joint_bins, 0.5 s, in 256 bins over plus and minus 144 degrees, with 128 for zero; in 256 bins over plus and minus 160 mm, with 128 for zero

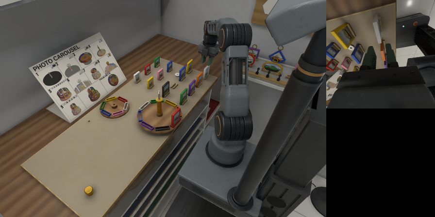R joints 56 29 85 0 67 36, 341 -418 135, 0 1 -100, -100 5 0, 27. Torso joints 443. Base. Camera -9 590 770, 39 -61 -69, -85 -53 -1

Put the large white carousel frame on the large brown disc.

129 132 124 128 127 127 73 128 128 128 128
